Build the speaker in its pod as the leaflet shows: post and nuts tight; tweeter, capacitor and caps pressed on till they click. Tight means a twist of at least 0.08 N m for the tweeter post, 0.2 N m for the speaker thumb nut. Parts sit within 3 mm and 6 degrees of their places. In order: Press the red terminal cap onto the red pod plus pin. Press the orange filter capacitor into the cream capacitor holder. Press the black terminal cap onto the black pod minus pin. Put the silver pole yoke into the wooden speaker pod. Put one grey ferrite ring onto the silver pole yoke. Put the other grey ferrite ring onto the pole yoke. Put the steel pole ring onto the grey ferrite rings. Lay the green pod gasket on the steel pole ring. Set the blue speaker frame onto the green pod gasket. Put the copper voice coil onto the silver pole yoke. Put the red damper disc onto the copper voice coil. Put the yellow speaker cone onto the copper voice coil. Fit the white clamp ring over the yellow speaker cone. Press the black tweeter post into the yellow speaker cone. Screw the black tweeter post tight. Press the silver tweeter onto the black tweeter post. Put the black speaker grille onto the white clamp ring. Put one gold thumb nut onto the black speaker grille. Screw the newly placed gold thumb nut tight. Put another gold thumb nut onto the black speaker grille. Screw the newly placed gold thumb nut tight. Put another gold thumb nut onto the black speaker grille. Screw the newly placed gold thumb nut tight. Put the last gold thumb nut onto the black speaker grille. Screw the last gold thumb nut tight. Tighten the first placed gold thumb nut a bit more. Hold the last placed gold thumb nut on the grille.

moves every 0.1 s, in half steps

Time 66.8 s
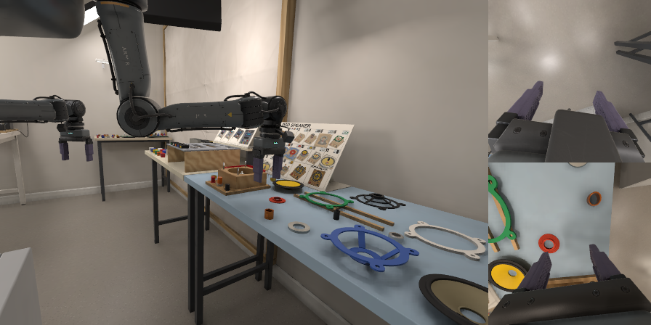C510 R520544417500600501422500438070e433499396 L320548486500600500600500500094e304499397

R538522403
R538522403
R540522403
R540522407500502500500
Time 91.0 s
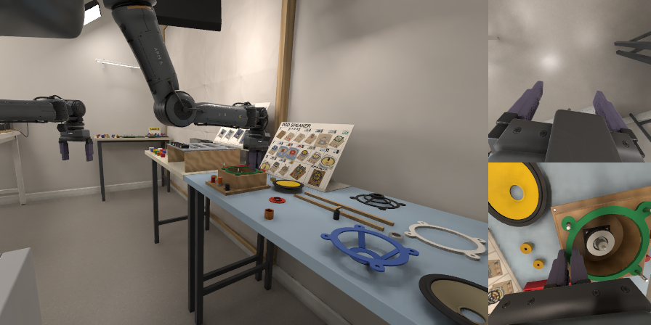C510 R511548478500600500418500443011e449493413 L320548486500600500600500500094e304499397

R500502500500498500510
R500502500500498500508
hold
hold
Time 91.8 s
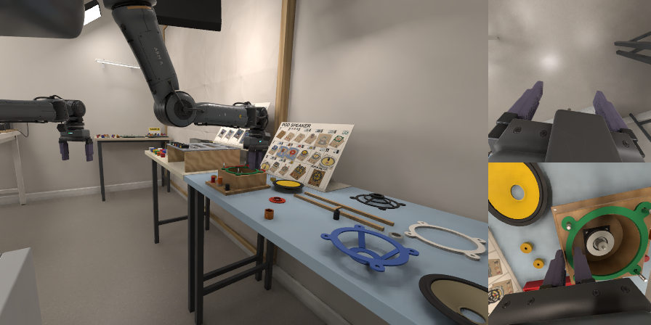C510 R511547478500600500418500443019e449493413 L320548486500600500600500500094e304499397

R501462494500502500509
R505452481
R513456456
R522470429 L500500498
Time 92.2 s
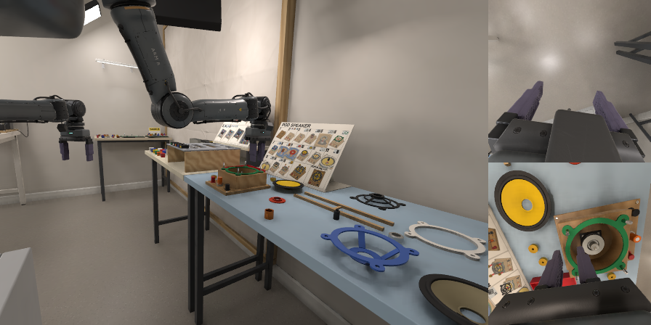C510 R513537471500600500418500443028e448493412 L320548486500600500600500500094e304499397

R525488409500502500500
R527500399
R527508395500504502500
R529510397
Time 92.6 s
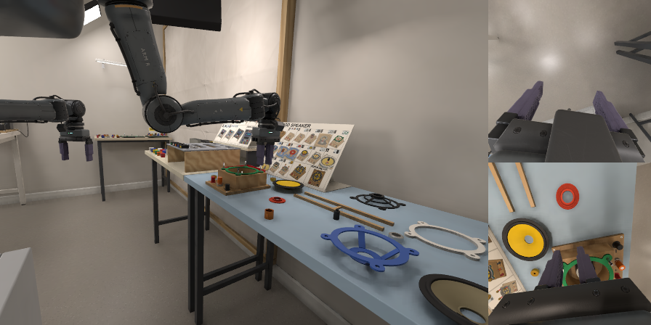C510 R520537449499600501416500445028e443496405 L320548486500600500600500500094e304499397

R529510397498502500500
R529508395
R529510395500502500500
R529510397500504500500
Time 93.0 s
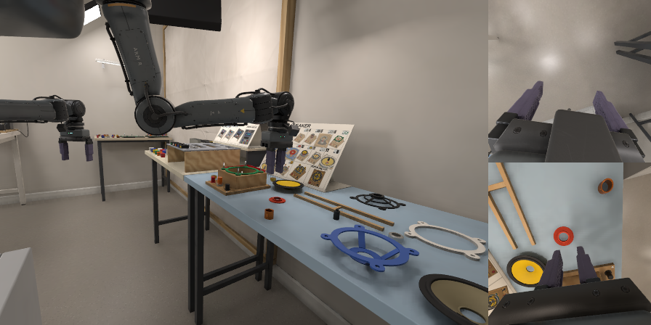C510 R526540425499600501415500447028e441497400 L320548486500600500600500500094e304499397

R527508397
R527508397498502500500
R529510397498504500500
R529508395
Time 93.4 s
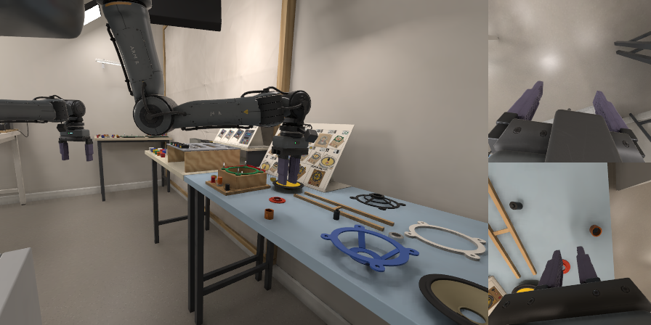C510 R532541405499600500414499448028e444498396 L320548486500600500600500500094e304499397

R529508395500502498500
R529510397
R529510397500502500500
R529508397500504500500
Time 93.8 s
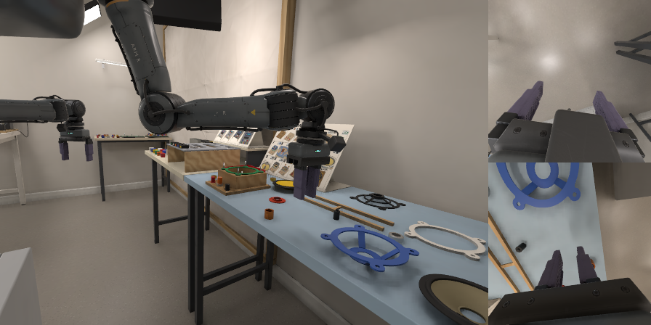C510 R539544379500600501414500450028e450496391 L320548486500600500600500500094e304499397

R529508397
R527508395498502500500
R527508399498502500500
R525508409
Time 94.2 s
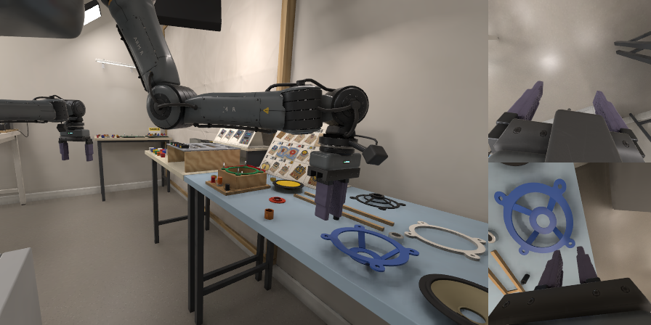C510 R545546356499600500413500451028e459493381 L320548486500600500600500500094e304499397

R523508425500502498500
R515510444
R509514467498502500500
R504516487
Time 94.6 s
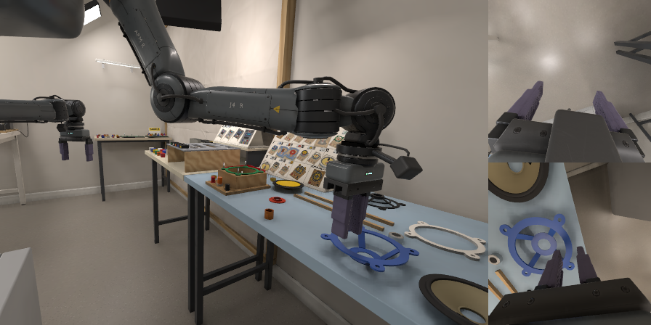C510 R549548345500600500412500452028e464489374 L320548486500600500600500500094e304499397

R500512498
hold
hold
R500500500
hold
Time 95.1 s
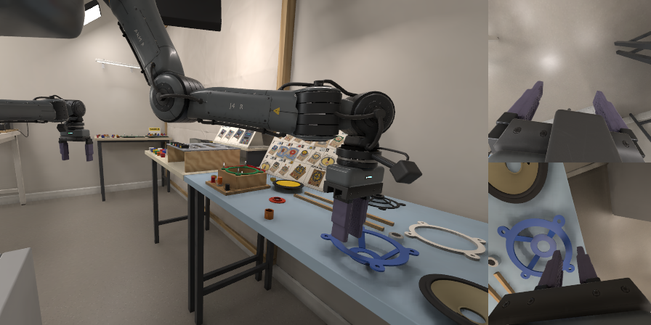C510 R549549345500600500412500453028e464489373 L320548486500600500600500500094e304499397

R500506500
R502516498
R504524499
R504528499
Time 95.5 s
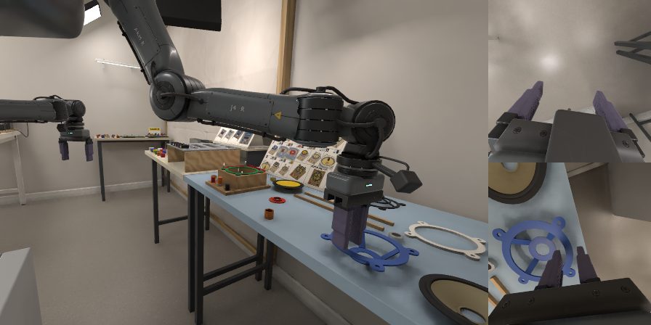C510 R549554345500600500412500453028e465489372 L320548486500600500600500500094e304499397

R504524499
R502516498
R500510500
R500504500
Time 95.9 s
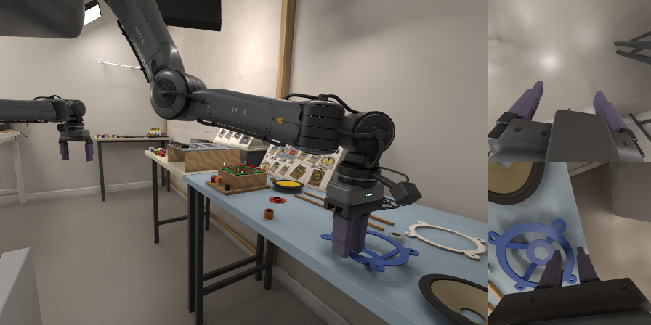C510 R549557345500600500412500453028e465488371 L320548486500600500600500500094e304499397

hold
R500500500500500500472
R500500500
hold
hold
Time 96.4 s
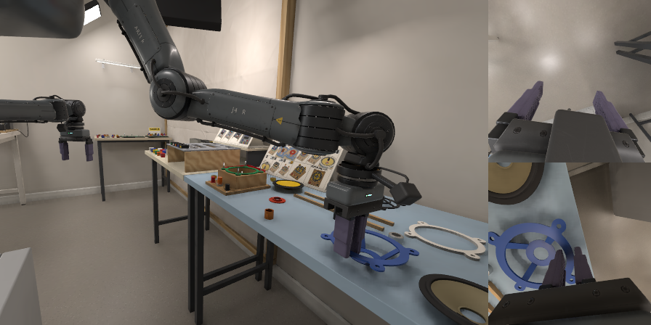C510 R549557345500600500412500453016e465488371 L320548486500600500600500500094e304499397

hold
hold
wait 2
R500486500
R500472502
